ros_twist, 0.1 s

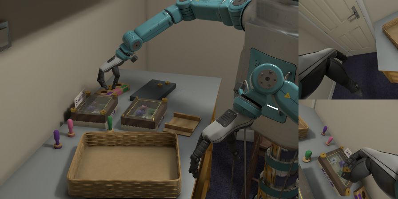R 448 -597 931, 0 0 -100, 94 -33 0, 15, tips 15 31 124, 24 59 126, 6 64 125. L 479 233 1056, 0 0 -100, -100 0 0, 96, tips 15 12 123, 21 -106 124, 4 -106 125. Base. Camera 917 810 1547, -39 -82 -42, -90 43 -1

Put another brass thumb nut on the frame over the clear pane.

right_twist: {linear: {x: 0.000, y: 0.000, z: 0.000}, angular: {x: 0.00, y: 0.00, z: 0.00}}
right_gripper: {position: 0.000}
right_thumb: {thumb_x: 0.000, thumb_y: 0.000, thumb_z: 0.000}
right_index: {index_x: 0.000, index_y: 0.000, index_z: 0.000}
right_middle: {middle_x: 0.000, middle_y: 0.000, middle_z: 0.000}
left_twist: {linear: {x: 0.000, y: 0.000, z: 0.000}, angular: {x: 0.00, y: 0.00, z: 0.00}}
left_gripper: {position: 0.096}
left_thumb: {thumb_x: 0.000, thumb_y: 0.000, thumb_z: 0.000}
left_index: {index_x: 0.000, index_y: 0.000, index_z: 0.000}
left_middle: {middle_x: 0.000, middle_y: 0.000, middle_z: 0.000}
cmd_vel: {linear: {x: 0.000, y: 0.000}, angular: {z: 0.00}}
